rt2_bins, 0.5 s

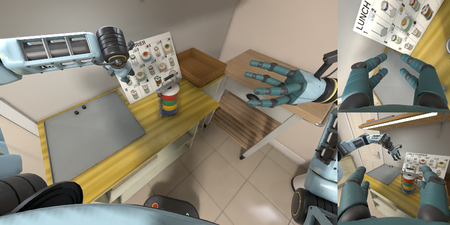R 440 -155 354, 12 99 -7, 99 -13 -3, 112, tips 19 -66 131, 19 66 131, -19 66 131, -19 -66 131. L 541 308 253, 52 40 -75, -11 -84 -53, 27, tips 19 22 131, 19 -22 131, -19 -21 131, -19 22 131. Base. Camera 128 15 566, 61 12 -78, 20 -98 0

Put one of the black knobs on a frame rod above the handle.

0 128 128 128 128 128 128 0 128 128 128 128 128 128 128 128 128 128 128 128 107 210 81 92 96 152 191 128 128 128 128 128 128 128 128 128 128 128 128 128 128 128
